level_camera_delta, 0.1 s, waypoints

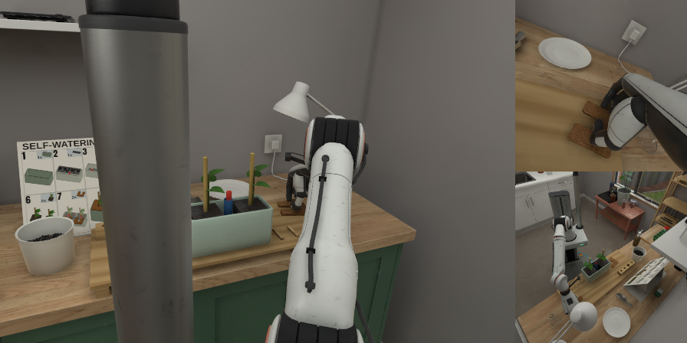R 145 541 1107, -17 98 -6, -13 4 99, 17, tips 24 40 155, 25 93 157, 9 62 105, -14 57 94, -30 56 84. Base. Camera 579, 2 35 94, 100 -5 0

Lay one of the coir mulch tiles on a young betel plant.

R500502499501499501495t500504500i499500500m500500500r500500500l500500500 B500500500
